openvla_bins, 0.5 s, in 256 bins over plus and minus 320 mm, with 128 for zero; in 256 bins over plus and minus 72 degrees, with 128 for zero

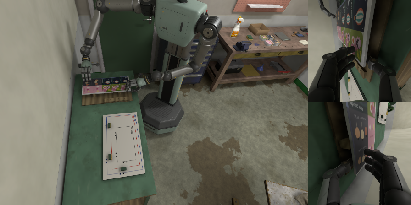R -510 -175 1297, 12 99 -12, 18 -14 -97, 23, tips 0 -21 145, 23 19 147, 0 20 146, -23 20 146. L -192 -102 1283, -90 39 21, 39 49 78, 22, tips 0 21 145, 23 -19 147, 0 -19 147, -23 -19 147. Base. Camera 1848, 10 -61 -78

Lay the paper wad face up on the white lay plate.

129 131 126 128 128 128 12 128 131 128 128 125 128 128 125 128 128 126 128 124 128 127 128 128 128 11 128 126 128 128 131 128 128 131 128 128 131 128 128 128 128
